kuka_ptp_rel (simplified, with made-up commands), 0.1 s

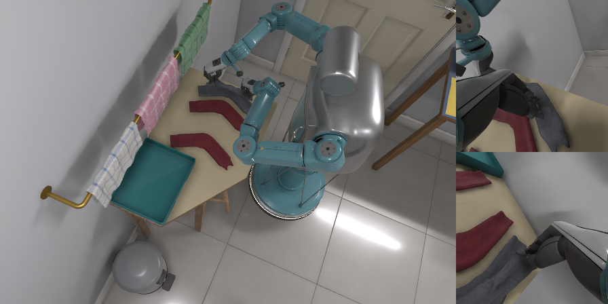R joints 73 49 -75 112 -138 67 -125, 542 -185 871, 2 1 -100, 98 20 2, 0, tips 14 37 125, 20 50 125, 4 48 126. L joints 73 0 -88 110 32 -84 64, 367 -141 871, 1 -1 -100, -75 66 -2, 0, tips 15 -36 125, 19 -50 126, 5 -48 126. Torso joints 259. Base. Camera 464 761 2213, -3 -41 -91, -99 -14 10

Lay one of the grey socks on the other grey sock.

R: PTP_REL {A1 -0.36, A2 -0.67, A3 -0.26, A4 -0.58, A5 -0.68, A6 -0.22, A7 0.28}
L: PTP_REL {A1 -0.53, A2 0.65, A3 -0.46, A4 0.17, A5 -0.65, A6 0.57, A7 -0.02}
